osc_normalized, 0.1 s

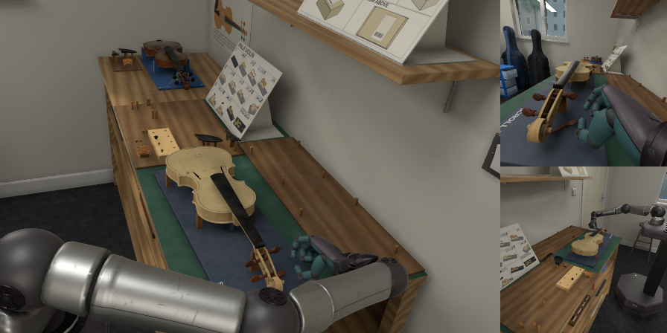R 582 122 55, -55 39 -74, 13 91 38, 7, tips 17 31 106, 18 63 108, 7 43 74, -10 40 66, -21 39 59. Base. Camera 158 -529 775, 35 78 -52, 93 -36 8

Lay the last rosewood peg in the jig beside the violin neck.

[0.008, 0.000, 0.001, 0.000, 0.000, 0.000, 0.83, 0.000, 0.000, 0.000, 0.000, 0.000, 0.000, 0.000, 0.000, 0.000, 0.000, 0.000, 0.000, 0.000, 0.000, 0.000, 0.000, 0.000, 0.000]
